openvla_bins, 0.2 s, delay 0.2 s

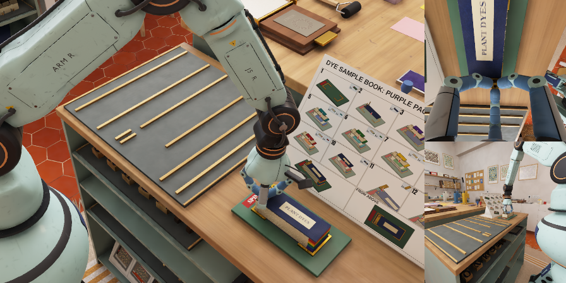R 112 123 1061, -3 72 70, -95 20 -25, 10, tips 0 -13 132, 12 6 132, -11 6 132. Base. Camera 880, 3 -72 -70

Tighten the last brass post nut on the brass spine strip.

128 128 128 128 128 128 36 128 127 128 130 128 128 127 128 128 128 128 128
